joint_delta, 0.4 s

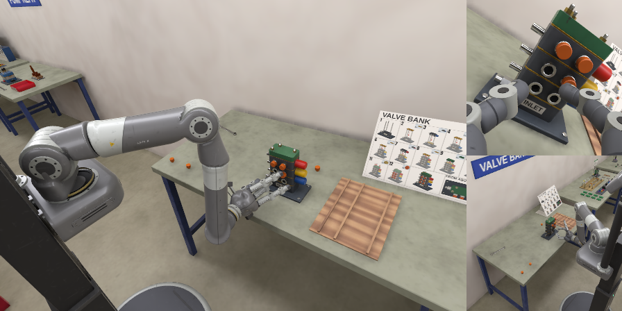R joints 34 83 -8 105 5 -127 105, 608 -230 113, 100 8 0, 7 -86 50, 34, tips 0 -30 176, 30 125 157, 0 27 178, -30 123 159. Torso joints 939. Base. Camera -18 -775 860, 55 60 -59, 67 -73 -12

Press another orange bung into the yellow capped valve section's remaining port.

R436479602650633490395499t500501500i500499500m500500500r500503498 B500500500
